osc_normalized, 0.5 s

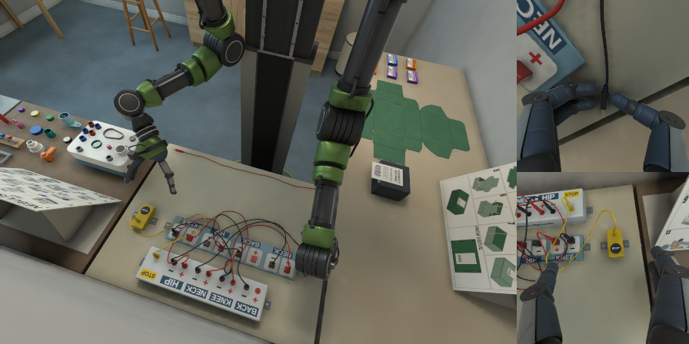R 405 -258 142, 59 2 -80, 0 -100 -2, 126, tips 0 -75 145, 12 74 147, -12 74 147. L 452 300 1, 0 0 -100, -76 64 0, 17, tips 0 18 129, 12 -16 131, -12 -16 131. Base. Camera 664 124 810, -52 -10 -85, -28 96 6

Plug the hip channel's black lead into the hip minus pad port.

[-0.006, -0.003, 0.002, 0.000, 0.000, 0.000, -1.00, 0.000, 0.000, 0.000, 0.000, 0.000, 0.000, 0.000, 0.000, 0.000, -0.001, -0.002, -0.050, 0.000, 0.000, 0.000, 0.87, 0.000, -0.025, -0.004, 0.000, 0.036, -0.004, 0.000, 0.036, -0.003, 0.000, 0.000, 0.000]
